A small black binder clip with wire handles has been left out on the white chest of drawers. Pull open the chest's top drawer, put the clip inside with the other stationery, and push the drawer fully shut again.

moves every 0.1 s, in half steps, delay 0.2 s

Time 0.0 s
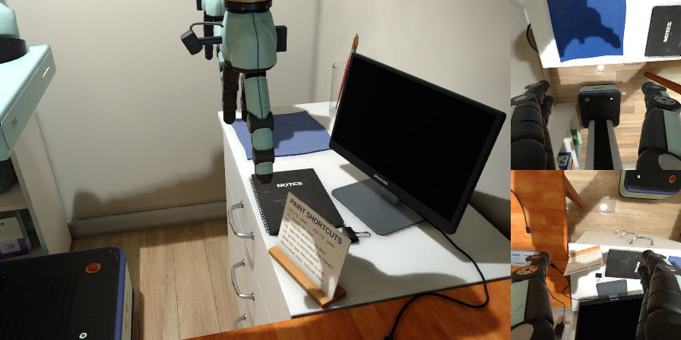C531 R497570390500600500478500597152t500408677i515590678m485590678e418462376 L477578503500600500522500402152t500592677i515409678m485409678e404461524

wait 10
Rt500504500i500497500m500497500 L494502500498504498500t500496500i500504500m500504500
Rt500507500i500493500m500493500 L488504497494510494500t500493500i500508500m500508500
Rt500510500i500490500m500490500 L484506497493516491500t500490500i500510500m500510500
Rt500510500i500490500m500490500 L480508497491518491500t500490500i500510500m500510500
Rt500509500i500490500m500490500 L475512492489522487500t500491500i500510500m500510500
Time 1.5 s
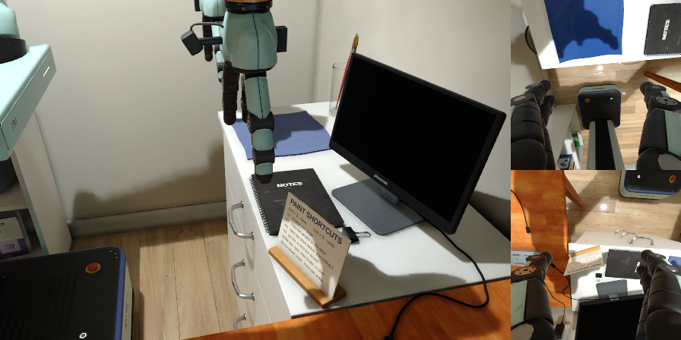C531 R497570390500600500478500597151t500412677i515586679m485586679e418462376 L476578503502600498519498402151t500588677i515414678m485414678e403460525

Rt500507499i500490499m500490499 L471514492487528485500t500493500i500510500m500510500
Rt500506499i500490499m500490499 L467516492485530483500t500494500i500510500m500510500
Rt500506500i500490500m500490500 L469516490485530483500t500494500i500511500m500511500
Rt500507500i500490500m500490500 L469518490487530483500t500493500i500511500m500511500
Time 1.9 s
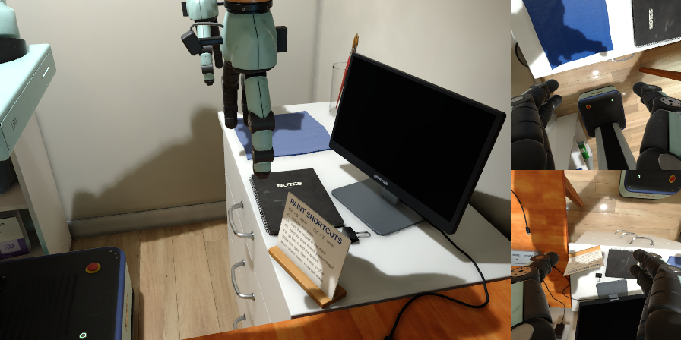C531 R497570390500600500478500597126t500424677i515573679m485573679e418462376 L471581501510599490501490401126t500576677i515427678m485427678e398456532

Rt500508500i500489500m500489500 L471522488487530483500t500493500i500511500m500511500
Rt500508500i500488500m500488500 L471524488487532483500t500492500i500511500m500511500
Rt500508500i500488500m500488500 L473524488489532483500t500492500i500511500m500511500
Rt500508500i500488498m500488498 L475526486491532481500t500491500i500511500m500511500
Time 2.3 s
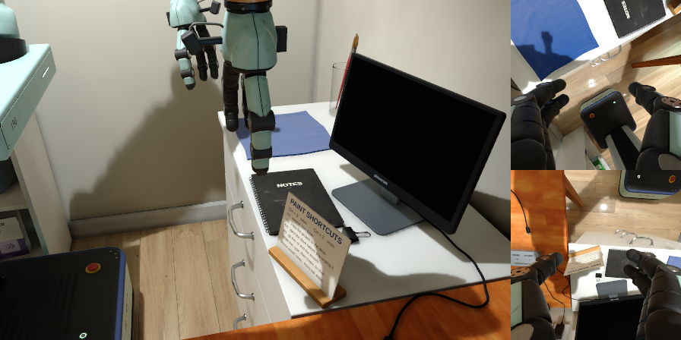C531 R497570390500600500478500597105t500432677i515560678m485560678e418462376 L464585499519595477476482405105t500568677i515440678m485440678e395455543

Rt500509500i500489493m500489493 L475530484491532481500t500491500i500512500m500512500
Rt500509500i500489488m500489488 L477532482491532481500t500491500i500512500m500512500
Rt500509500i500490485m500490485 L479534482493530481500t500491500i500511500m500511500
Rt500509496i500490489m500490489 L481538481495530480500t500491500i500505500m500505500
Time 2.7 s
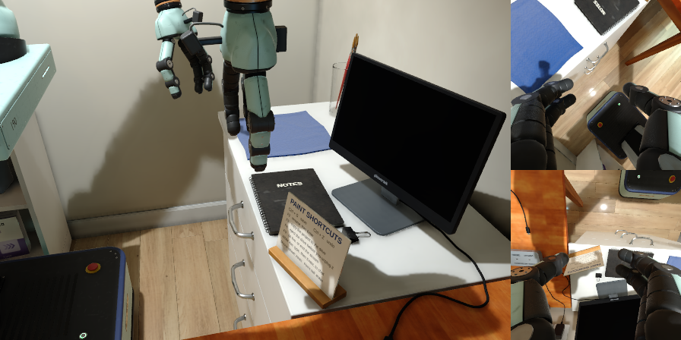C531 R497570390500600500478500597080t500442677i515545675m485545675e418462376 L459591495525591466451481415082t500558677i515454678m485454678e396459552

Rt500510491i500496494m500496494 L484540477497530480500t500490500i500504500m500504500
Rt500511486i500497498m500497498 L488544475499530480500t500489500
Rt500510486i500496500m500496500 L492548473502530478500t500497499i500503499m500503499
Rt500510491i500497500m500497500 L494552471504530476500t500489498i500510498m500510498
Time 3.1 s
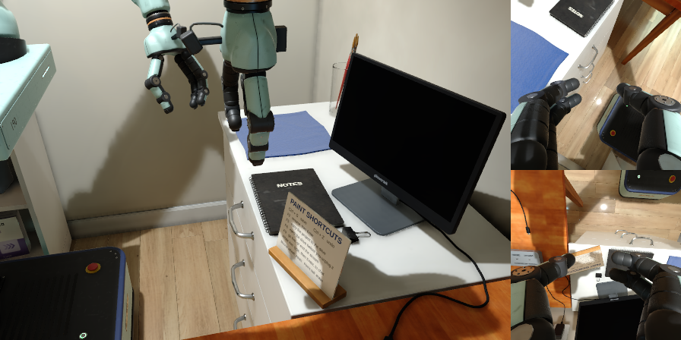C531 R497570390500600500478500597055t500455673i515533661m485533661e418462376 L455598490529586457431488429061t500546677i515463678m485463678e401466557

Rt500505500i500498499m500498499 L498556470508528475500t500497500i500500499m500500499
Rt500505501i500493497m500493497 L504560466510524475500t500495500i500501500m500501500e547528401
Rt500496499i500499500m500499500 L509564465514522473500t500501501i500495501m500495501e547534383
Rt500499497i500501501m500501501 L515566461516518473500e543542375
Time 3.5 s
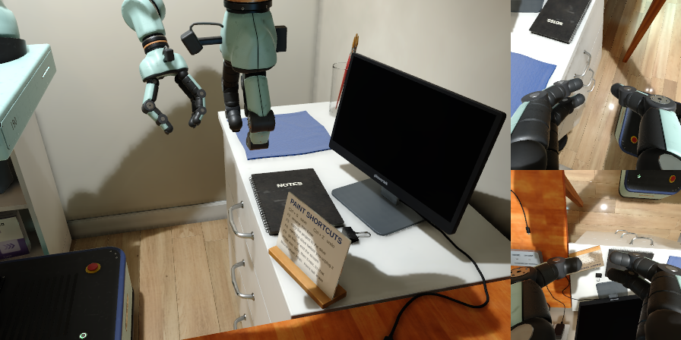C531 R497570390500600500478500597040t500467660i515530660m485530660e418462376 L454610484533582453416503446045t500536676i515469677m485469677e410473549

Rt500503498i500502501m500502501 L521570461518514471500t500501500
Rt500504499i500502500m500502500 L529572462522512470500
Ri500501500m500501500 L531574460524510470500
L535572458524506472500
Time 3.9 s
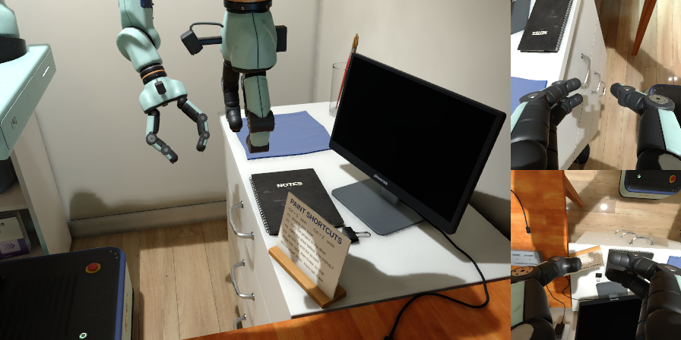C531 R497570390500600500478500597039t500467659i515528660m485528660e418462376 L457624476542579456411525461050t500537677i515465678m485465678e420482524

L537570461526504472500
L537564465524502474500e480580364
L532554470520498477500
L528540478515498481500
